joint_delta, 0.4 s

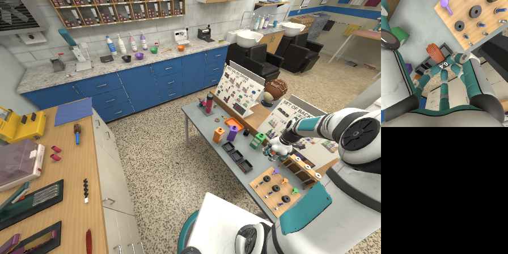R joints 7 22 115 0 44 -148, 533 -58 225, 0 0 -100, -77 64 0, 93, tips 0 -119 127, 18 -3 144, 13 19 147, -14 18 146, -17 -3 143. Torso joints 762. Base. Head 25 50. Camera 13 221 903, 58 27 -77, 42 -91 0

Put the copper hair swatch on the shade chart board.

R498502498499501502499t500500500i487502493m500501500r500500500l513501493 B458410499
